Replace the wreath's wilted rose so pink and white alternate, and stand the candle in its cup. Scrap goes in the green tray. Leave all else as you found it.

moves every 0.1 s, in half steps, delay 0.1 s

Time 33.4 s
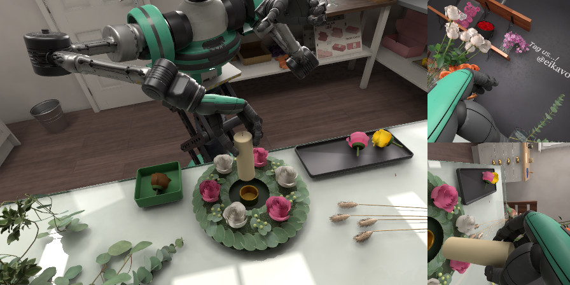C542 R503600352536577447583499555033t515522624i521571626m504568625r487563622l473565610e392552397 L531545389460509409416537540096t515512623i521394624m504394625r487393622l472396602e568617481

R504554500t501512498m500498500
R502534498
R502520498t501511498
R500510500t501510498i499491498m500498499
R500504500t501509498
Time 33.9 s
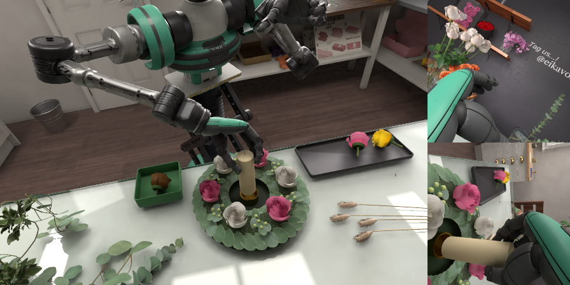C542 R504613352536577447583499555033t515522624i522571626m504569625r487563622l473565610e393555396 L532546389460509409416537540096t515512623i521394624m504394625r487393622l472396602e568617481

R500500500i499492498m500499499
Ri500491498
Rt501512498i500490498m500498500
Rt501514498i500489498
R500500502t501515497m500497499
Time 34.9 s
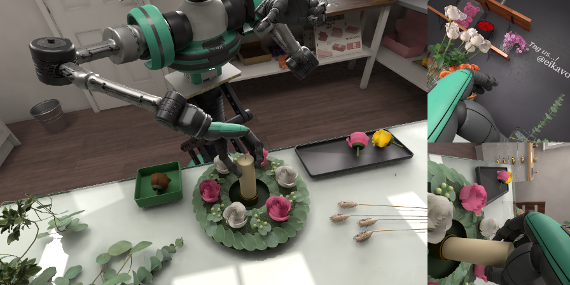C542 R504617353536577447583498555034t515521624i521571626m504569625r487563622l473565610e394556395 L531546389460509409416537540096t515512623i521394624m504394625r487393622l472396602e568617481

R498502500t501509499
Rt501511498i499491498
Rm500498499
R500500502t501510498
R500508502
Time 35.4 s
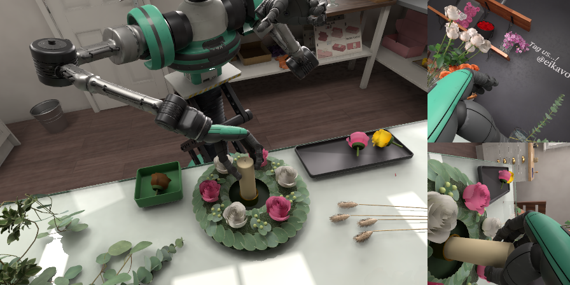C542 R504618353536577447583498555034t515521624i521571626m504568625r487563622l473565610e394556395 L531545389460509409416537540096t515512623i521394624m504394625r487393622l472396602e568617481

R500516502
R500520500
R500518500
R500516500t501511498
R500510500
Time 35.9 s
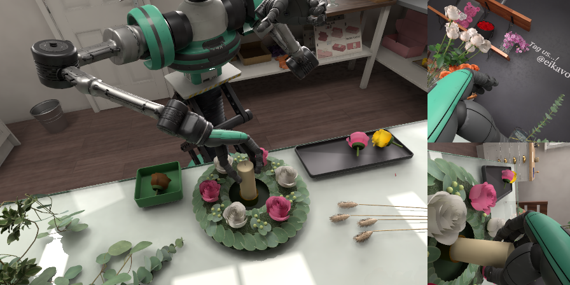C542 R504622353536577447583498555034t515521624i521571626m504568624r487563622l473565610e394557394 L531546389460509409416537540096t515512623i521394624m504394625r487393622l472396602e568617481

R500504500
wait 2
Rt501506499i500495499m500499500
Rt501500500i501500500m500499500
Rt500499500i500501500m500501500r500501500l500501500
Rt500498500i500502500m500502500r500502500l500502500
Rt500498500i499502500m500503500r500503500l500503500
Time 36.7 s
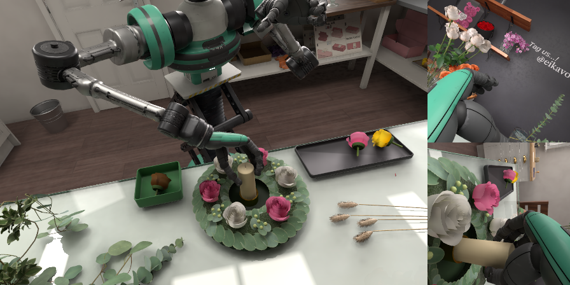C542 R504623353537577447583498555036t514520624i521572626m504569625r487564622l473565610e395558394 L531545389460509409416537540096t515512623i521394624m504394625r487393622l472396602e568617481

Rt500497500i500503500m500503500r500504500l500504500
Rt501493500i500508500m500509500r500511500l500512500
Rt501493500i500509500m500510500r500512500l500516500
Ri500506500r500512500
Rr500508500l500506499
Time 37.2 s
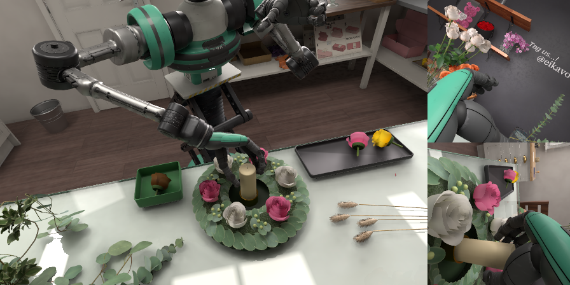C542 R504624353536577447583498555051t515513624i521580626m504578625r487575622l472579610e395558394 L531545389460509409416537540096t515512623i521394624m504394625r487393622l472396602e568617481

hold
hold
R498490506t500499500i500501500m500502501r500502500l500502500
R493472514
R486452523t500497500i500503500m501504500r500503500
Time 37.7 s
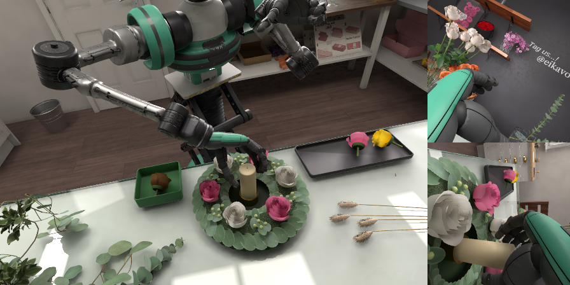C542 R504623353536577447583498555057t515511624i521582626m503582625r487583622l472585609e394557394 L531546389460509409416537540096t515512623i521394624m504394625r487393622l472396602e568617481

R480434531l500501500
R476422536t500496500i500504500m500504500r500504500l500503500
R475416538m500502500
R475412540502500500500t500497500i500503500m500503500r500503500l501501500
R473408542l500502499
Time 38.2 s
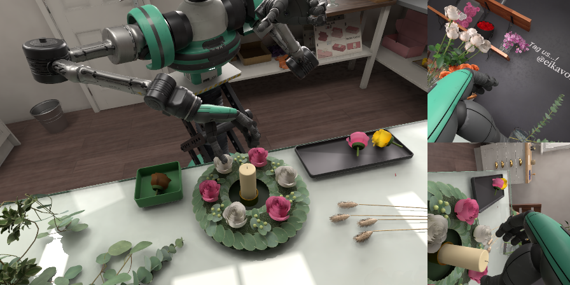C542 R499607361536576447583499555066t515507624i521587626m504587625r487588622l472590609e385557401 L531545389460509409416537540096t515512623i521394624m504394625r487393622l472396602e568617481

R473408542t500497500i500503500m500503500r500503500l500503499
R473410542
R478422535t500497500i500503500m500502500r500502500l500502499
R482440527
R489460517t500499500
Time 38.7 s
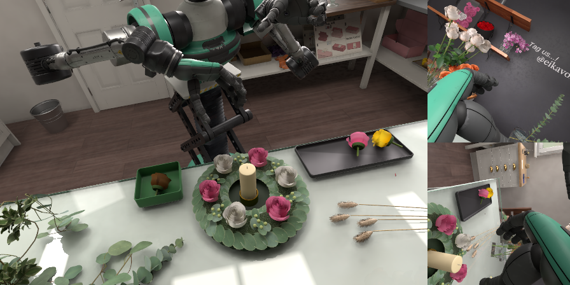C542 R492585370536577447584499555073t515503625i521591626m504591625r487591622l472592608e378561407 L531545389460509409416537540096t515512623i521394624m504394625r487393622l472396602e568617481

R493476510
R498488506
hold
hold
hold
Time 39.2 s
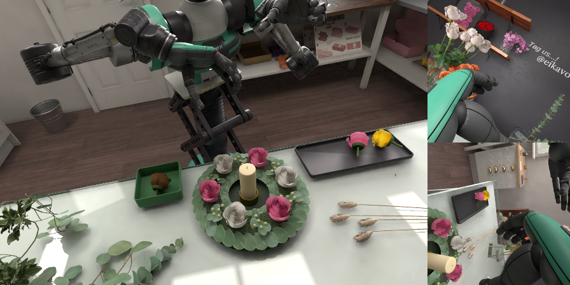C542 R490579373536577447584499555075t515502625i521592626m504591625r487592622l473590609e377561408 L531545389460509409416537540096t515512623i521394624m504394625r487393622l472396602e568617481

hold
hold
hold
hold
hold
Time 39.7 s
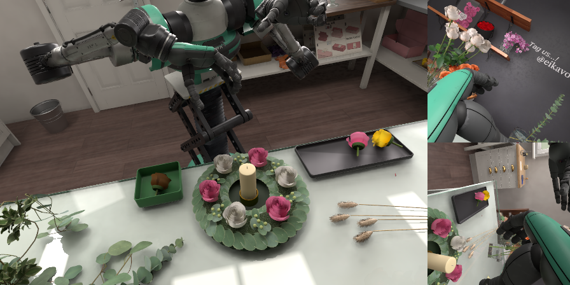C542 R490579373536577447584499555075t515502625i521592626m504591625r487592622l473590609e377561408 L531545389460509409416537540096t515512623i521394624m504394625r487393622l472396602e568617481

hold
hold
hold
hold
hold
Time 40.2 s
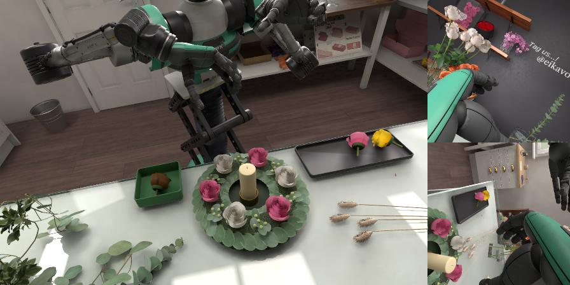C542 R490579373536577447584499555075t515502625i521592626m504591625r487592622l473590609e377561408 L531545389460509409416537540096t515512623i521394624m504394625r487393622l472396602e568617481

done
